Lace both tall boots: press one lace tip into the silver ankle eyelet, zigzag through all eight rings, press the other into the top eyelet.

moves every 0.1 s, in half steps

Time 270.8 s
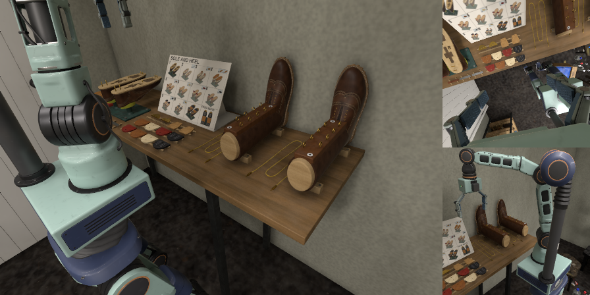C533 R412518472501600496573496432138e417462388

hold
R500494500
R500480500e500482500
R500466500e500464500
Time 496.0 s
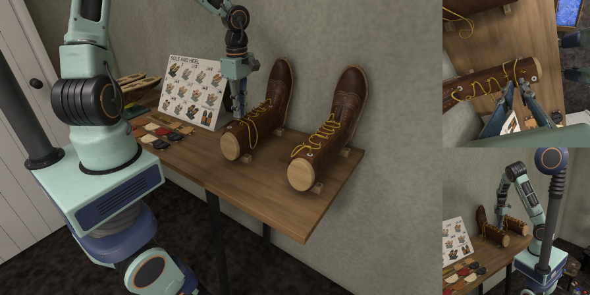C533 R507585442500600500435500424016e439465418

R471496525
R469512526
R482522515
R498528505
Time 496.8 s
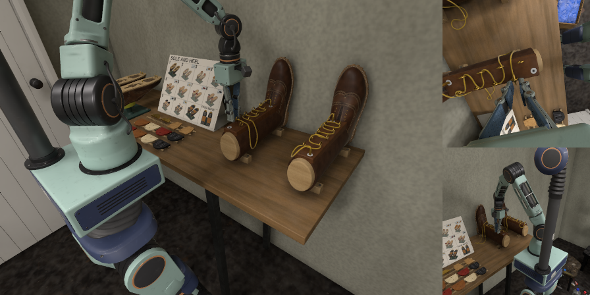C533 R502592447500600500435500424016e438466422

hold
hold
hold
R500500500500500500484
hold
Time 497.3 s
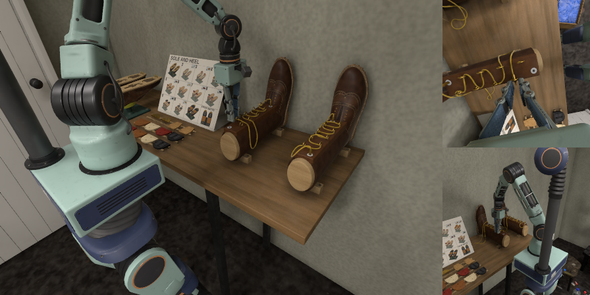C533 R502592447500600500435500424011e438466422

hold
hold
hold
hold
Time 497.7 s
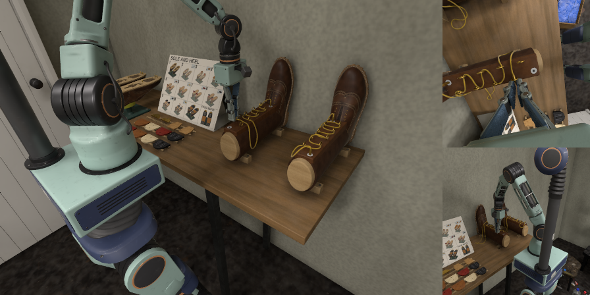C533 R502592447500600500435500424006e438466422

R495498504
R487494511
R474488522500496500500
R461482529501490502500
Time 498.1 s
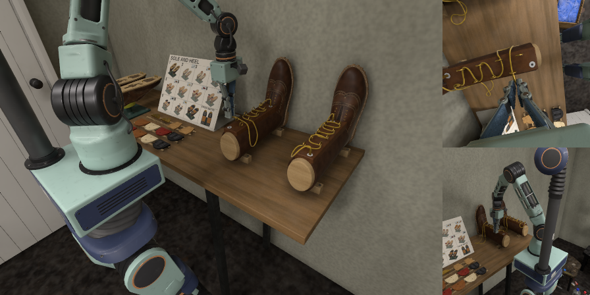C533 R498590450500600500437500423006e435465421

R454472531499468504500
R451458528496438508500
R449450524495420510500
R447446523497412510500
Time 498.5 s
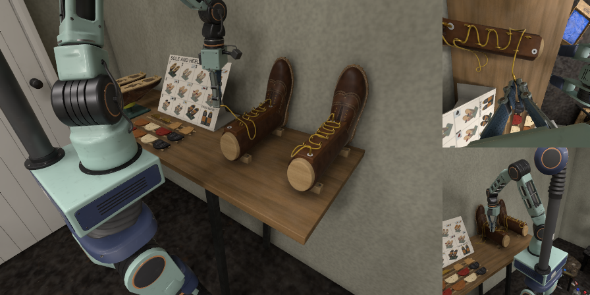C533 R487580456495600497480496402006e432462415

R446446521497412510500
R448446521495414510500
R449446522496414512500e489492487
R449448522496414512500
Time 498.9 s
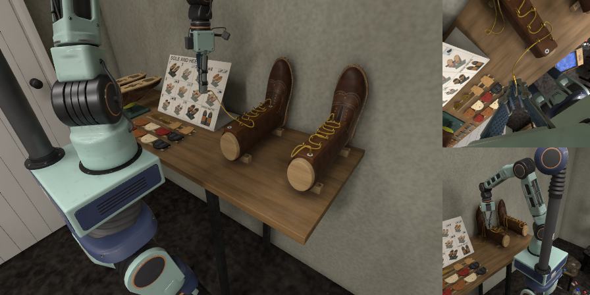C533 R476568461492599490545494411006e430459408

R454456520497422510500
R469468513498440507500
R486486503499452504500
R504504492503454503500
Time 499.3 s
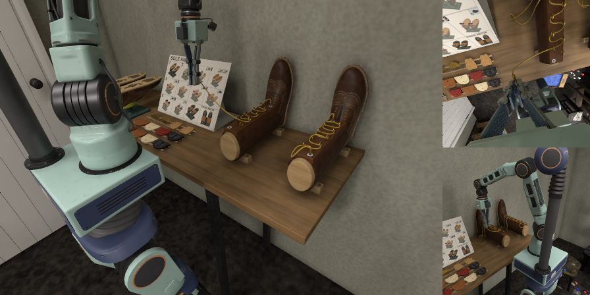C533 R470563463493599485577496436006e429458406

R519520483505444502500
R531532474507428502500
R540540469510418503500
R541540466511414502500
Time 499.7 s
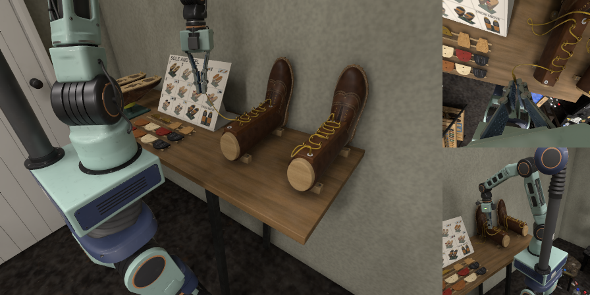C533 R477570457498599489600501491006e432457404

R541540466511412502500
R541540466511410500500
R542540468511410500500
R543536466511412500500
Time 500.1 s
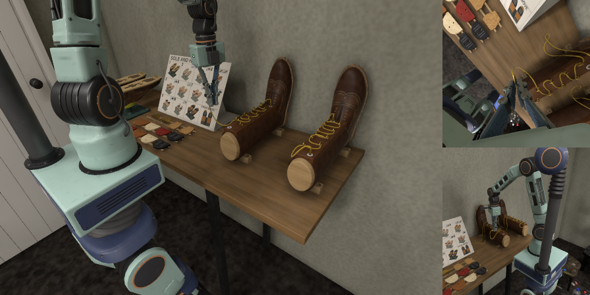C533 R486579450500600497583501555006e436456401

R544532463509428501500
R545526461504458501500
R549520457500484500500
R550514457499496498500
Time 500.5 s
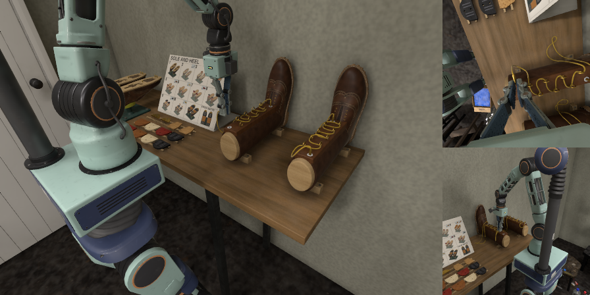C533 R497584441500600500566500575006e441457400

R545510461
R532506472
R520504484
hold
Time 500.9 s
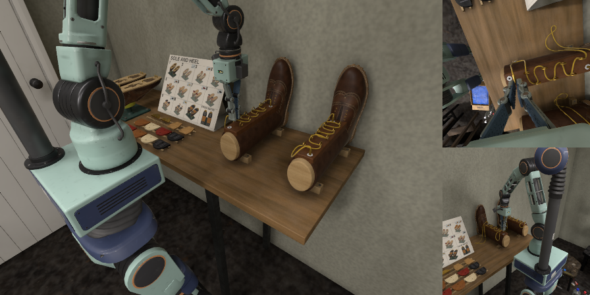C533 R503586435500600500566500575006e445458400

hold
hold
R500500500
hold
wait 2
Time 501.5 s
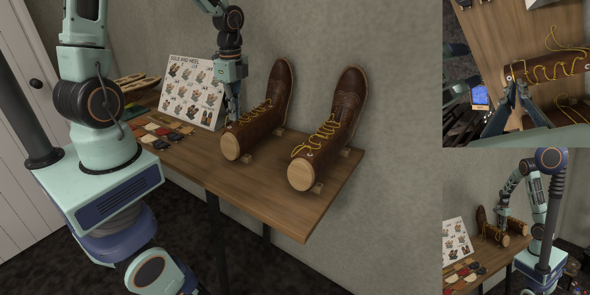C533 R503586435500600500566500575006e445458401

R500510500
R500522500501500502500e507508519
R501526502
R499524503
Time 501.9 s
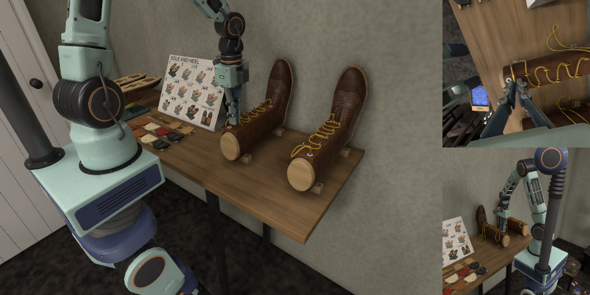C533 R503590436499600500566500575006e446459404

R498514501
R498504501500500500510
R500500500500500500507
hold
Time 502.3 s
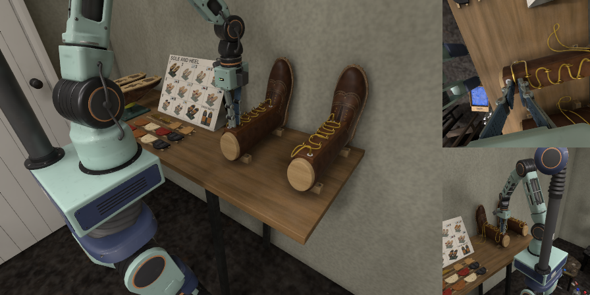C533 R503591436500600500566500576012e447460405

hold
R500496500
R501478497
R501460497500500500503
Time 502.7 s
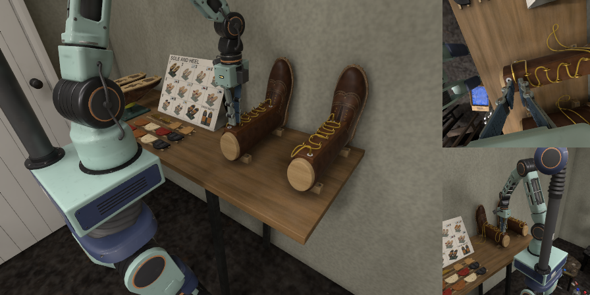C533 R503588435500600500566500575013e446459403

R492462507
R479478518
R468498528
R464512530
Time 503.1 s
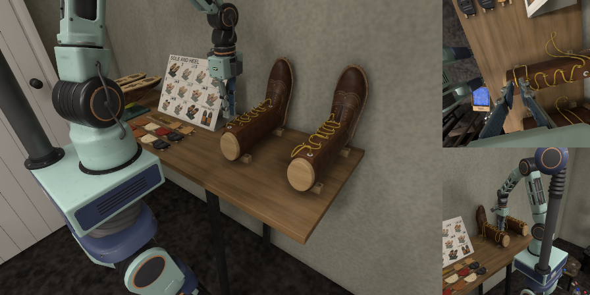C533 R498585440500600500566500576016e443458401

R479526518
R498536505
R505532496
R505522496
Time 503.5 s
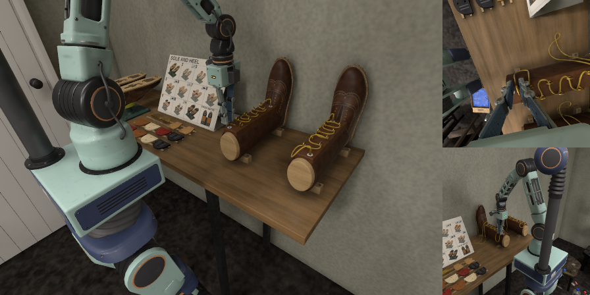C533 R497591441500600500566500576016e444459405

R501512497
hold
hold
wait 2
R500502500500500500484
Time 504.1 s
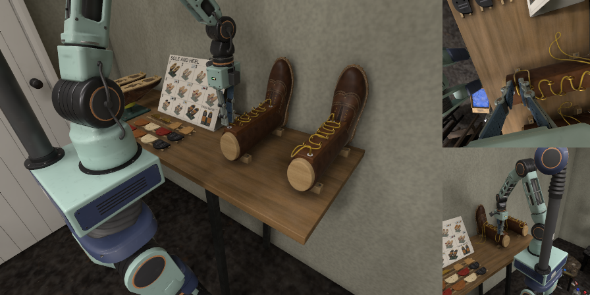C533 R497592441500600500566500576015e445460405

hold
hold
hold
hold
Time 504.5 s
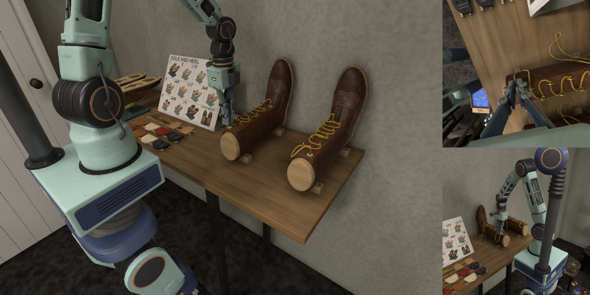C533 R497592441500600500566500576006e445460405

hold
R502498499504500505500
R504490501510500511500
R509484501517500517500
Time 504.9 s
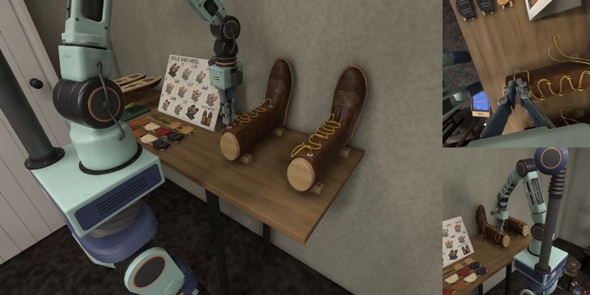C533 R497591441494600505566500575006e446460404

R510478503521498524500
R513480502519498523500
R517490494514500514500
R517498488506500506500
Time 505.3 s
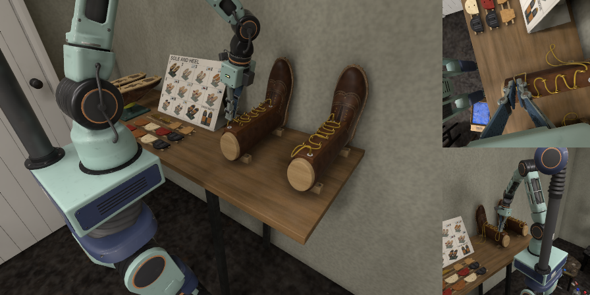C533 R501588440480597517565500576006e453461401

R518504485
R518508485
R518508485
R514508486494502494500
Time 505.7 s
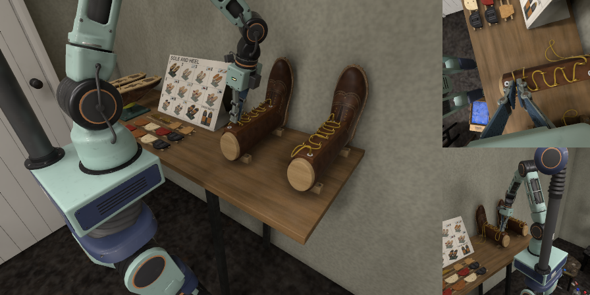C533 R504589437480597517565500576006e457462401

R509508490485502482500
R503508497479500478500
R501506497482500479500
R504506499486500484500
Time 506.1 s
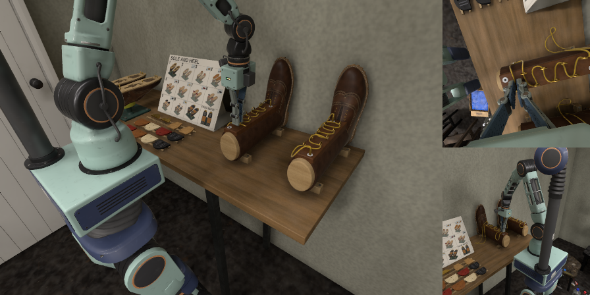C533 R505591436495600504566500576006e451461403

hold
R502500499499500498510
R502500499501500502507
hold
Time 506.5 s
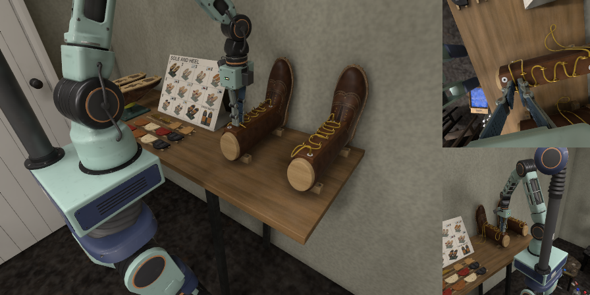C533 R506591436497600502565500576013e450461404

hold
R497492499499500498500
R496474499496500495500
R501466497496500495503
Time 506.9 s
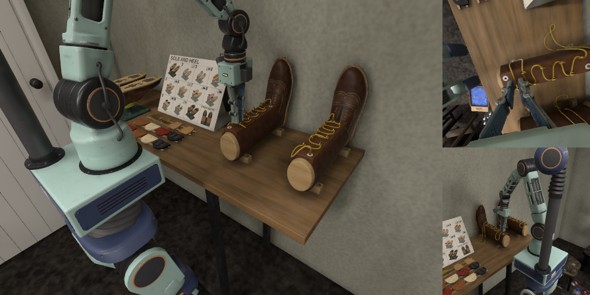C533 R505587436499600501565500576013e448460403

R513474489
R524488479e502500499
R530504472
R524518479
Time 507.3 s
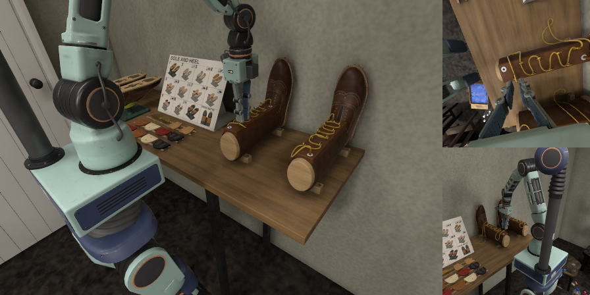C533 R510586432500600500566500576016e448459402

R512526492
R501526502
R497524503
R496518501
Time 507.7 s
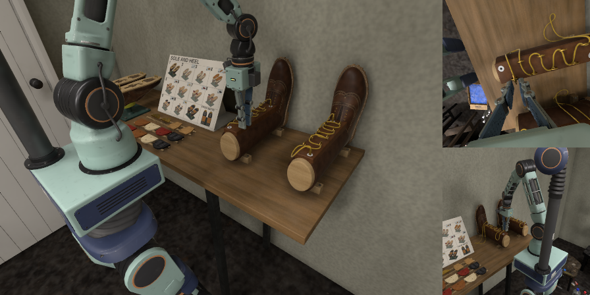C533 R511591431499600500566500576016e451461405

R498508501
hold
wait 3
R502500499
hold
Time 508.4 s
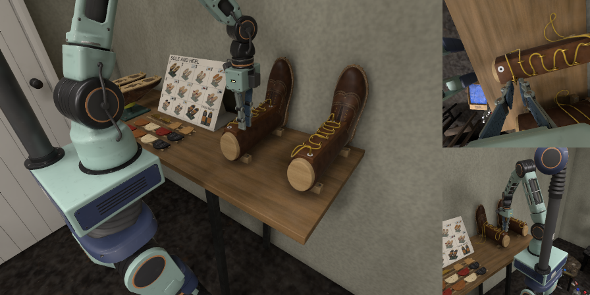C533 R511592431500600500565500576016e451461405

R501500497
R499500498500500500484
R500500500
hold
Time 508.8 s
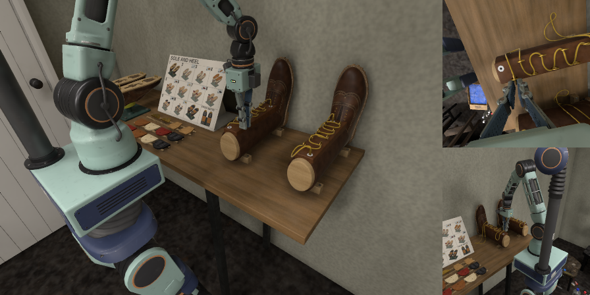C533 R511592431500600500565500576007e452461405

hold
hold
hold
R502500499
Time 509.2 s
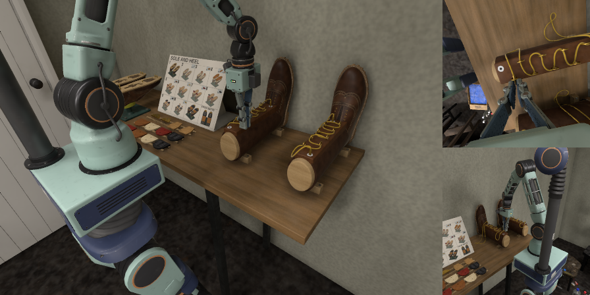C533 R511592431500600500565500576006e452461405

R509496490
R517492483
R524486472500508500500
R528480465498522501500
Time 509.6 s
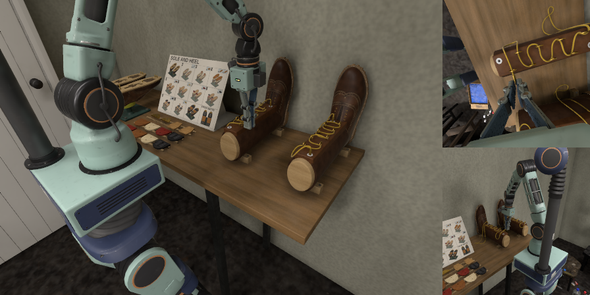C533 R515589427499600500569500573006e453461404

R521472465496548501500
R515470465494572502500
R510468467494584502500
R510466467495588504500e489498506
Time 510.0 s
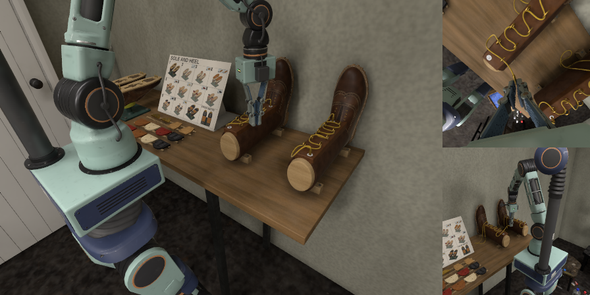C533 R518582419498600498597503526006e451460403

R507468466495586504500e490500508
R508468468495586504500
R507466466495586504500
R508468468495582504500
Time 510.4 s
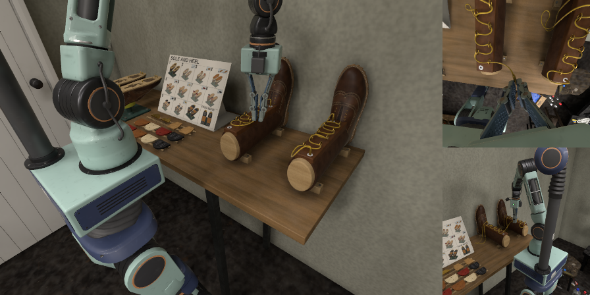C533 R520575412493600497592505462006e449460403

R505476477494570502500
R502488487496554501500
R499498496498548501500
R495504504499550498500e495504515
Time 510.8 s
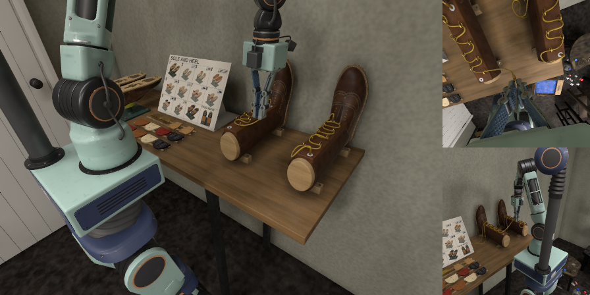C533 R520573409492600498568504426006e449460404

R489512512499562496500
R486518520497578497500
R485522522497586497500
R485522522499586496500
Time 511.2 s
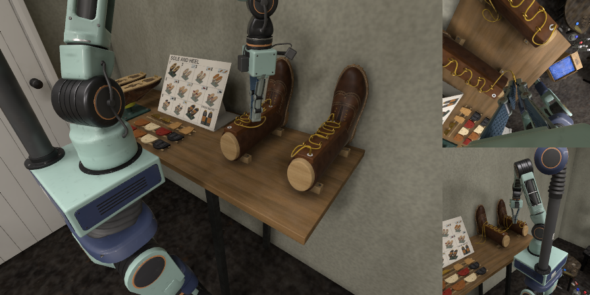C533 R517577414494600499515500401006e446461409

R484522521499586496500e479508531
R484520521499586496500e475512538
R483518523499586496500e473512537
R478518523499582496500e470514536
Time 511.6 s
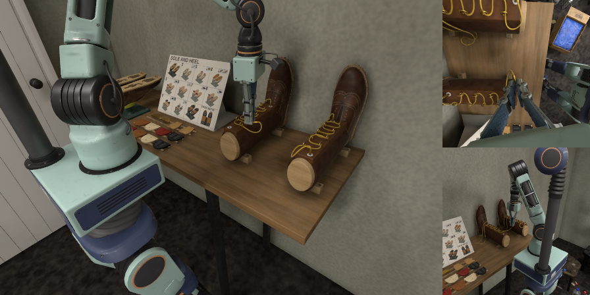C533 R514581418498600501452500412006e441463416

R472518529499558496500
R464518536499528498500
R455516541500512500500
R453514542
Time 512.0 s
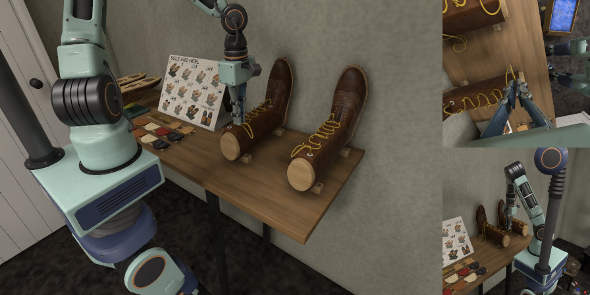C533 R507584425500600500435500424006e433465420

R461510533
R474506522
R487502511
hold
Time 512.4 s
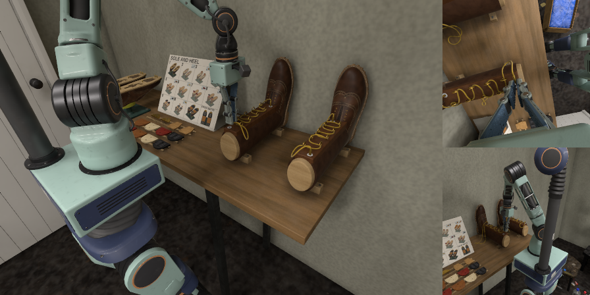C533 R500586430500600500434500425006e429464420

hold
hold
hold
R502512499
R502522499498500501500
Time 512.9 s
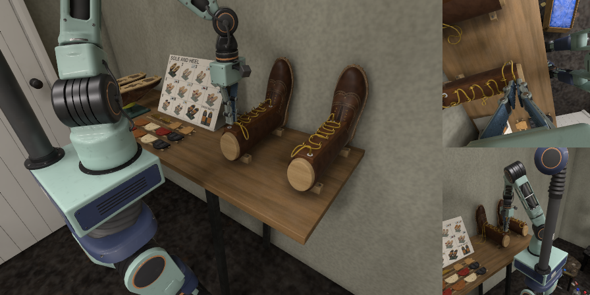C533 R500587430500600501435500424006e430465421

R504526499
R504522499
R501514497
R500504500500500500510
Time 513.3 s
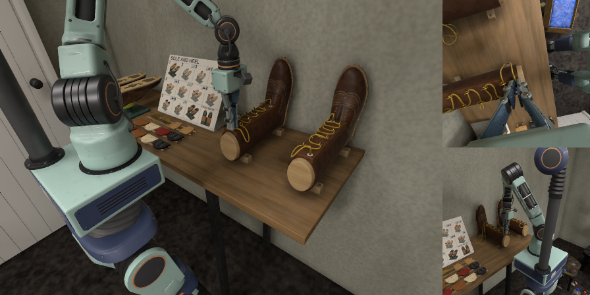C533 R501591430500600500434499424006e432467424

R500500500500500500508
hold
hold
R500498500503500501500
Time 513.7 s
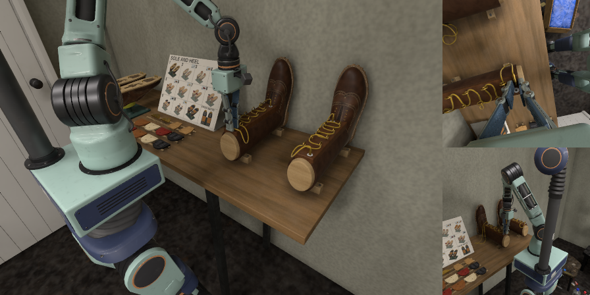C533 R501591430500600500435499424014e432467424

R502498499507500508500
R505498496514500516500
R510498492522500526500
R513496489528500532500
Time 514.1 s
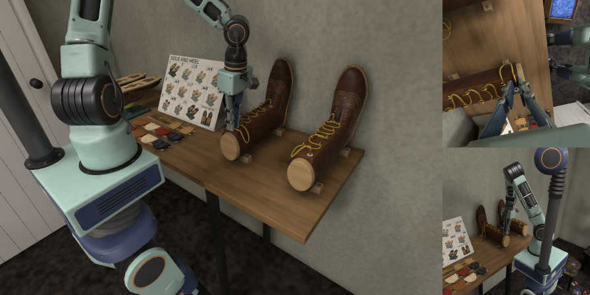C533 R502591429488599509434499424014e441467421

R516494490532498535500
R514494491534498535500e604536493
R511498490534500535500e604546495
R511502490532502535500
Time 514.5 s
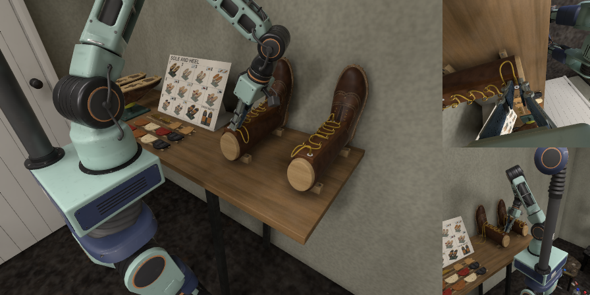C533 R504590427465589529435500424014e464474420

R511508490532500535500
R509510490532500535500
R508510493525500529500
R504508494518500521500
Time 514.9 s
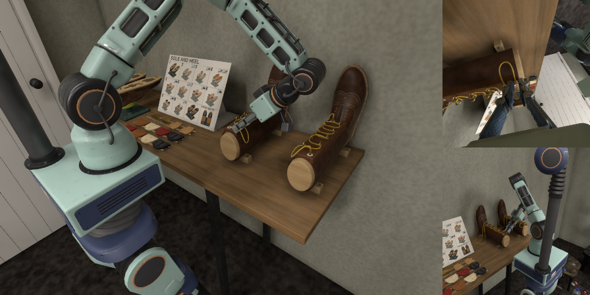C533 R507592425442565549435500424014e485488415

hold
hold
R499500503500500500500
hold
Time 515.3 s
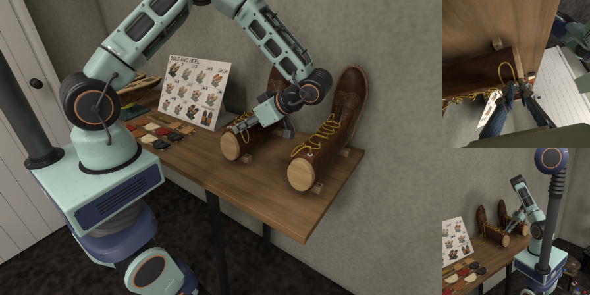C533 R507592425439560552435500424014e489491413

R500500500
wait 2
R500502500
R500504500
R500506500
R500500500
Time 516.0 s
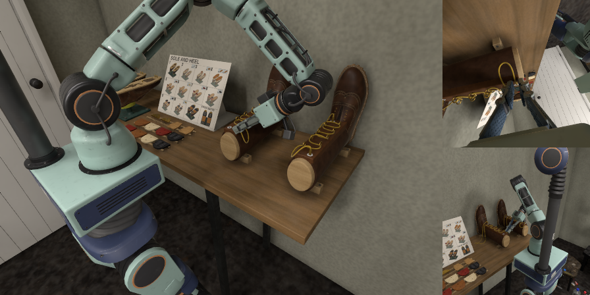C533 R507593425439560552435500424014e489491413

hold
hold
hold
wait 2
R495500504
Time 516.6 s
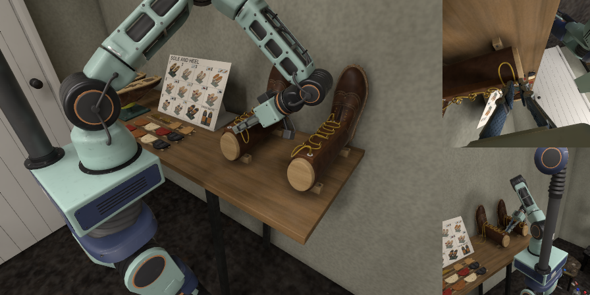C533 R507592425439560552435500424014e489491413

R491500505
R491500505
hold
R491500505501500502493
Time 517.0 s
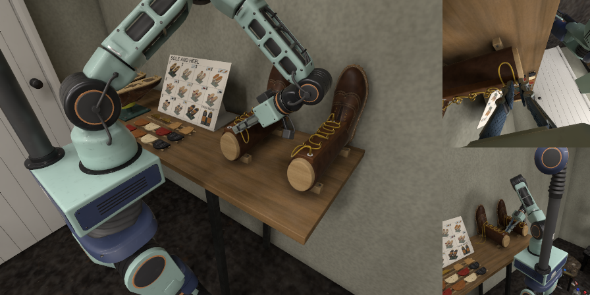C533 R507592425440561552435500424014e488490413

R491500505501500502493
R493502505501498502488
hold
hold
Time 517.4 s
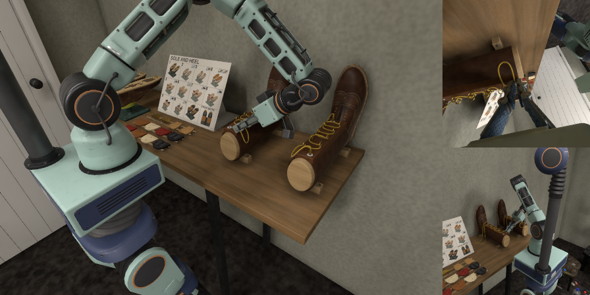C533 R506592425439560552435500424006e488490413

hold
hold
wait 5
R492492507490500491500
R490482508481502477500
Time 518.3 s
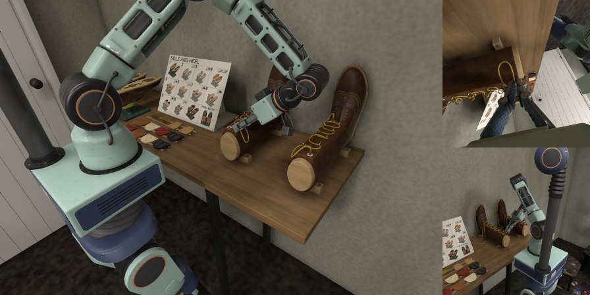C533 R506591426443565549435500424006e486488414

R488466508468502463500
R488460508458500453500
R486470514454500448500
R482486515454502448500e356420464
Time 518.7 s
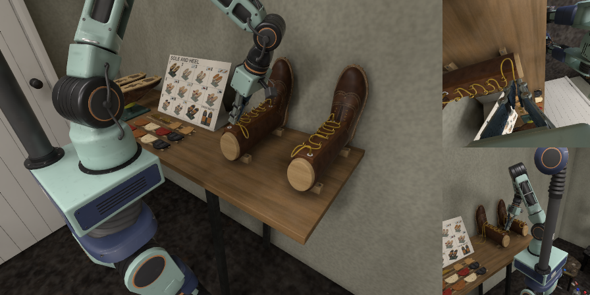C533 R503585428467590529434500425006e457468416

R483498517454502448500e379434441
R481502517454500448500e402458450
R480504522454500448500e419478476
R481504526456502448500e429496510
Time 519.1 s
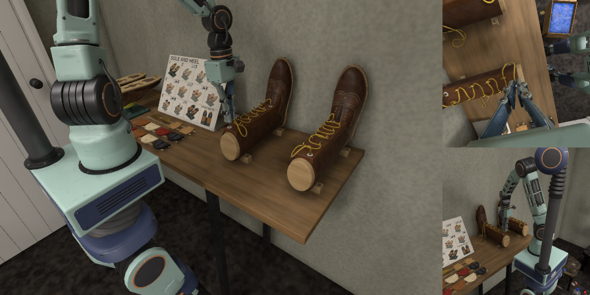C533 R499585432511599492434501425006e434458406

R483504523459502449500e424516550
R482504521457502450500e404542587
R484500521463502456500e402552590
R488500515473500467500
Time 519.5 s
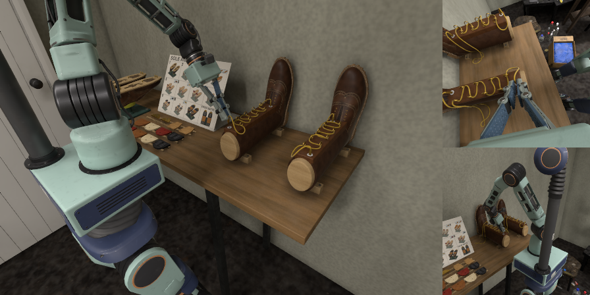C533 R495585437543583465434503425006e415465421

R495500504488500483500
hold
hold
hold
